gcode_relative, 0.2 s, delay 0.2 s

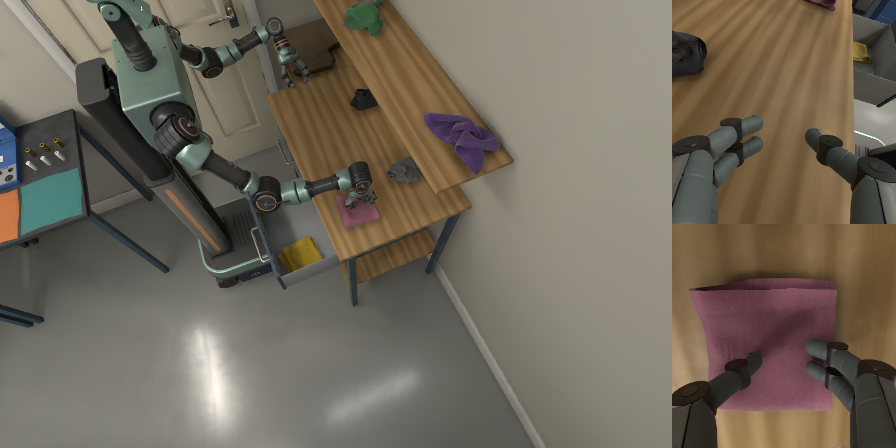R 568 -407 841, 3 9 -100, 100 0 3, 41, tips 0 -30 146, 12 28 147, -12 29 147. L 533 224 914, 10 -72 -68, -96 -25 12, 39, tips 0 29 146, 12 -28 146, -12 -28 146. Base. Camera 302 -1082 2148, 10 43 -90, 93 -35 -6

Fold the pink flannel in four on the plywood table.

T1 G91 G1 X0.2 Y0.4 Z-5.2 A0.0 B0.0 C0.0 S41.3
T2 G91 G1 X0.0 Y0.0 Z0.0 A0.0 B0.0 C0.0 S39.9
